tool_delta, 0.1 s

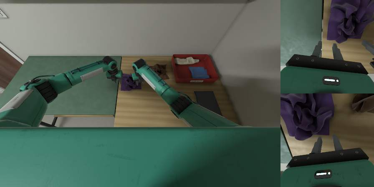R 0 741 523, 2 100 4, 97 -3 26, 36. L -175 713 511, 7 100 1, 99 -7 -9, 36. Base. Head 0 60. Camera 814, 0 87 50, 100 0 0

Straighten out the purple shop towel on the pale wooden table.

R501494513501498514500 L494492510499499493500 B500500500 E500500
